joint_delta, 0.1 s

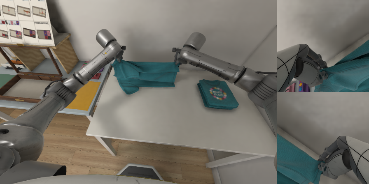R joints 63 44 -61 89 42 -68 60, 793 -188 192, 3 0 -100, 100 1 3, 0, tips 19 51 131, 26 61 136, 5 58 135, -11 54 132. L joints 49 32 -34 89 28 -82 43, 783 210 192, 3 0 -100, -100 -1 -3, 0, tips 18 -49 132, 27 -64 136, 8 -64 136, -11 -56 132. Torso joints 746. Base. Head 6 50. Camera 134 8 659, 63 7 -77, 10 -99 0

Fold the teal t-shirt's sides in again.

R497500500501495503502500t504530482i494474488m500489494r500500500 L498500499500497504500500t505465479i493527487m499515493r500499499
